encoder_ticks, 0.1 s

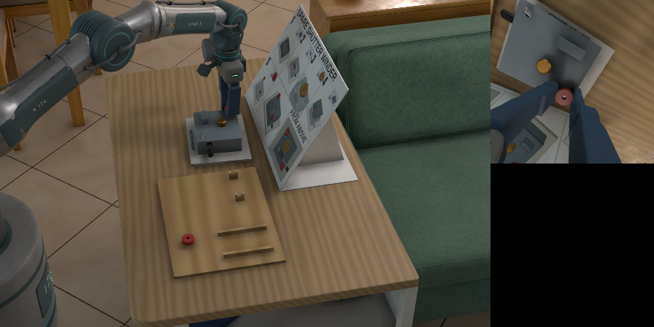R joints -39 67 43 1 70 27, 615 479 65, -2 0 -100, -21 98 0, 26. Torso joints 244. Base. Camera 442 -1268 1239, 10 78 -61, 99 -13 -2
1602,2816,2534,2054,2850,2357,26,244,0,0,2048

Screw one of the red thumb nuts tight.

1605,2831,2503,2049,2862,2691,0,244,0,0,2048
